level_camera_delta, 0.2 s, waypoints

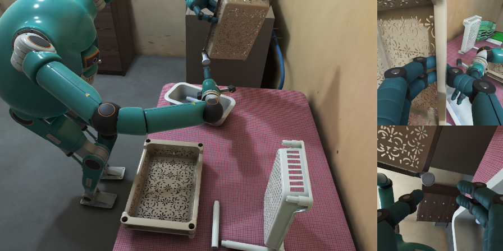R 79 578 874, 5 15 99, 28 95 -16, 46, tips 0 -32 146, 12 31 147, -12 31 147. L 95 395 964, 54 26 -80, -83 5 -55, 0, tips 0 6 144, 12 -8 146, -12 -6 146. Camera 1475, 0 68 73, 100 0 0

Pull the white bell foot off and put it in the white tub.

R500496501515499491501t500500500i500500501m500501500 L498496495489507499500t500478488i500528483m500523487
